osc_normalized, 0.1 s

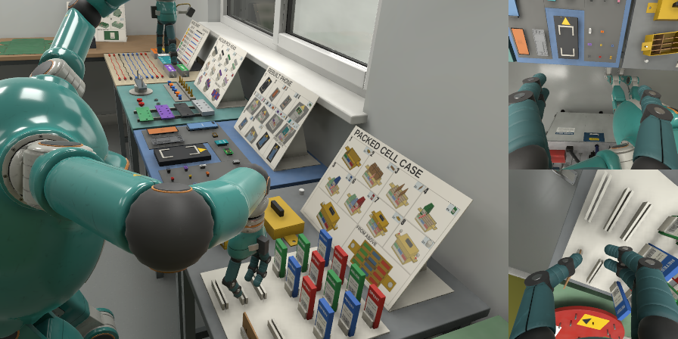R 370 -310 95, 1 1 -100, 86 50 2, 31, tips 0 -25 145, 12 24 147, -12 23 147. L 371 356 404, 0 -1 -100, 0 -100 1, 126, tips 0 75 145, 12 -74 147, -12 -74 147. Base. Camera 114 -907 696, 35 81 -46, 92 -38 5

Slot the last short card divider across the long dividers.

[-0.021, -0.098, -0.005, -0.002, 0.007, -0.109, 0.51, 0.000, 0.000, 0.000, 0.000, 0.000, 0.000, 0.000, 0.000, 0.000, 0.000, 0.000, 0.000, 0.000, 0.000, 0.000, -1.00, 0.000, 0.000, 0.000, 0.000, 0.000, 0.000, 0.000, 0.000, 0.000, 0.000, 0.000, 0.000]
